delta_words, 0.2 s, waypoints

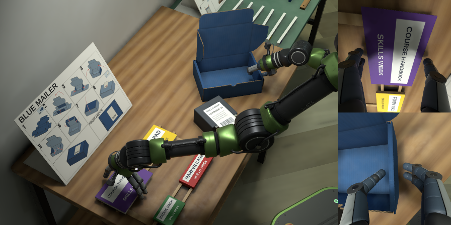R 349 1388 1386, -22 86 47, 96 12 24, 38, tips 0 -29 145, 12 26 146, -12 27 147. L -156 1410 880, 0 100 0, -87 0 49, 126, tips 0 75 146, 12 -74 147, -12 -74 147. Base. Camera 1444, 0 76 65, 100 0 0

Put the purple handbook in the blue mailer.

R up 35 near 1 tipaway 0 open 21t500490500i500512500m500511500 L down 5 tipaway 0t500500500i500500500m500501500 B500500500
